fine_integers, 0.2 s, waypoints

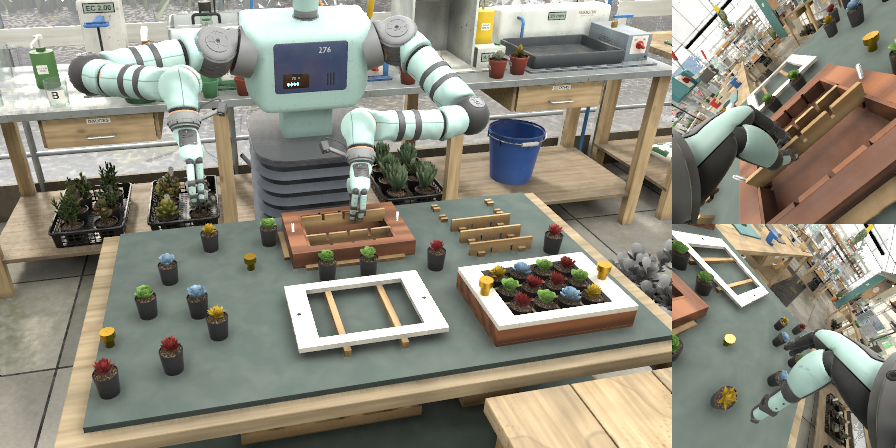R 498 -302 174, 0 0 -100, 100 0 0, 81, tips 13 -10 103, 18 89 104, 3 90 105. L 479 22 61, 9 -13 -99, -99 4 -9, 0, tips 12 -30 104, 17 -44 105, 3 -43 106. Base. Camera 1617 -262 699, -85 18 -49, 21 98 0
49765,-30249,17445,-22243,-22177,40,8060,1269,-1043,10327,1782,8905,10425,340,8967,10526,47856,2202,6108,21433,-22502,2354,47,1238,-3034,10425,1750,-4358,10513,330,-4324,10568,0,0,0

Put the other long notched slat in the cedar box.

49766,-30256,17439,-22247,-22181,50,8060,1258,-1031,10331,1785,8896,10429,337,8960,10529,47860,2216,5414,21430,-22505,2359,0,1281,-4091,10091,1674,-3828,10258,381,-4009,10408,3,4,4
